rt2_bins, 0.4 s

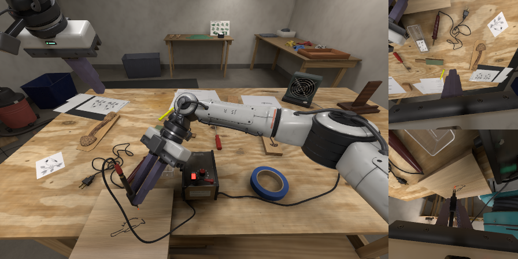R 357 146 96, -57 51 -64, -67 -75 0, 18. L 565 264 288, 43 1 -90, -2 100 0, 0. Base. Head 0 39. Camera 156 0 471, 78 0 -63, 0 -100 0

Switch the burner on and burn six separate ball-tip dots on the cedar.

0 128 127 126 128 128 128 255 128 128 128 128 128 128 255 128 128 128 128 128
